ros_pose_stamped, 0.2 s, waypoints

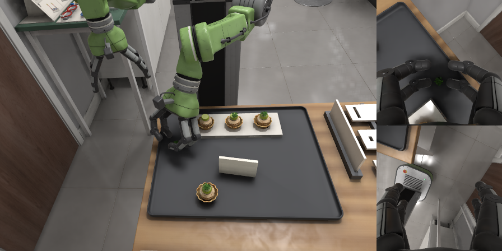R 400 -217 987, 0 0 -100, 42 -91 0, 126, tips 18 -74 147, 18 74 147, -18 74 147, -18 -74 147. L 569 -59 907, 42 -30 -86, -58 -81 0, 26, tips 18 21 131, 18 -21 130, -18 -21 130, -18 21 130. Base. Camera 961 86 1413, -66 -15 -73, -12 99 -10
right_pose: {position: {x: 0.4002, y: -0.2168, z: 0.9866}, orientation: {x: -0.976, y: -0.217, z: -0.002, w: 0.001}}
right_gripper: {position: 0.1261}
right_thumb: {thumb_x: 0.0184, thumb_y: -0.0738, thumb_z: 0.1467}
right_index: {index_x: 0.0184, index_y: 0.0736, index_z: 0.1467}
right_middle: {middle_x: -0.0184, middle_y: 0.0736, middle_z: 0.1467}
right_ring: {ring_x: -0.0184, ring_y: -0.0736, ring_z: 0.1467}
left_pose: {position: {x: 0.5690, y: -0.0585, z: 0.9069}, orientation: {x: 0.917, y: -0.296, z: 0.256, w: 0.082}}
left_gripper: {position: 0.0262}
left_thumb: {thumb_x: 0.0184, thumb_y: 0.0214, thumb_z: 0.1309}
left_index: {index_x: 0.0184, index_y: -0.0208, index_z: 0.1302}
left_middle: {middle_x: -0.0184, middle_y: -0.0212, middle_z: 0.1303}
left_ring: {ring_x: -0.0184, ring_y: 0.0212, ring_z: 0.1303}
base: {forward: 0.0000, left: 0.0000, turn_left: 0.000}

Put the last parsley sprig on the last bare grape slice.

right_pose: {position: {x: 0.4001, y: -0.2166, z: 0.9859}, orientation: {x: -0.976, y: -0.217, z: -0.002, w: 0.001}}
left_pose: {position: {x: 0.5690, y: -0.0585, z: 0.8918}, orientation: {x: 0.918, y: -0.290, z: 0.259, w: 0.082}}
left_gripper: {position: 0.0261}
left_thumb: {thumb_x: 0.0184, thumb_y: 0.0214, thumb_z: 0.1301}
left_index: {index_x: 0.0184, index_y: -0.0209, index_z: 0.1302}
left_middle: {middle_x: -0.0184, middle_y: -0.0213, middle_z: 0.1302}
left_ring: {ring_x: -0.0184, ring_y: 0.0213, ring_z: 0.1303}
base: {forward: -0.0001, left: 0.0002, turn_left: 0.000}
